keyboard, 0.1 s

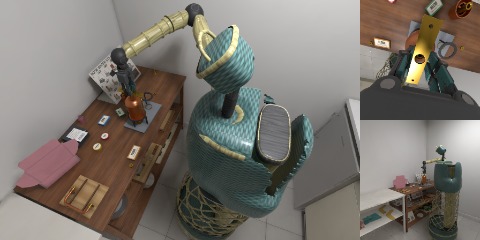R -315 771 848, 1 100 0, 37 0 93, 36. Base. Camera 1091, -1 78 62, 100 1 0

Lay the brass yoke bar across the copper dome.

> f2 x36
